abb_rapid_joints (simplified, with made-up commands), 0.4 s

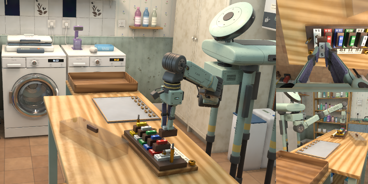R joints -67 113 81 35 83 115 22, 657 471 175, 0 -1 -100, 11 -99 1, 15. Torso joints 603. Base. Camera 1213 1740 708, -30 -91 -28, -95 30 6
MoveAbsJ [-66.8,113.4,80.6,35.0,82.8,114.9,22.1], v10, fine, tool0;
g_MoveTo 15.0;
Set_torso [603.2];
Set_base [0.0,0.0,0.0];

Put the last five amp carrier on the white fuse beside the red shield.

MoveAbsJ [-68.9,109.6,81.6,38.1,84.0,110.3,21.8], v150, fine, tool0;
g_MoveTo 8.2;
